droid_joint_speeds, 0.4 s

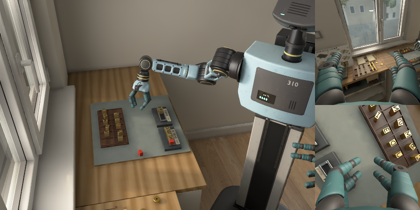R joints -44 23 78 95 65 -92 15, 107 -644 94, 33 0 -95, 26 -96 9, 27, tips 19 -22 131, 19 22 131, -19 22 131, -19 -22 131. L joints -4 19 22 139 -86 75 -136, 405 152 378, 47 -88 -7, -88 -46 -15, 112, tips 19 66 131, 19 -66 131, -19 -66 131, -19 66 131. Torso joints 703. Base. Camera 1164 156 1039, -68 -44 -58, -54 84 0

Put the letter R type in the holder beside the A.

[0.68, 0.68, -0.30, -1.04, -0.38, 0.47, 0.98, 0.76, 0.000, 0.000, 0.000, 0.000, 0.000, 0.000, 0.000, 0.000, 0.000, 0.000, 0.000, 0.000, 0.00, 0.00, 0.00, 0.00, 0.00, 0.00, 0.00, 0.00, 0.000, 0.000, 0.000, 0.000, 0.000, 0.000, 0.000, 0.000, 0.000, 0.000, 0.000, 0.000, 0.000, 0.000, 0.000, 0.000]
